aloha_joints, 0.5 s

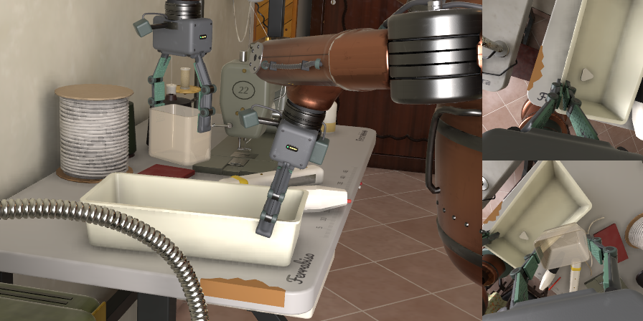R joints 106 116 -110 126 99 -77 6, 398 -536 198, 0 0 -100, 36 -93 0, 99. L joints 95 1 -82 82 -104 70 -118, 367 -285 77, 15 -22 -96, -65 -76 7, 3. Torso joints 374. Camera 1044 731 519, -50 -82 -27, -86 51 4
[1.654, 0.014, -1.439, 1.431, -1.821, 1.213, -2.051, 0.02, 1.855, 2.020, -1.915, 2.205, 1.735, -1.342, 0.108, 0.72, 0.374]

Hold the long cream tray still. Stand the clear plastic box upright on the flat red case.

[1.656, 0.012, -1.440, 1.430, -1.822, 1.216, -2.051, 0.00, 1.887, 2.108, -1.990, 2.057, 1.725, -1.362, 0.318, 0.66, 0.374]
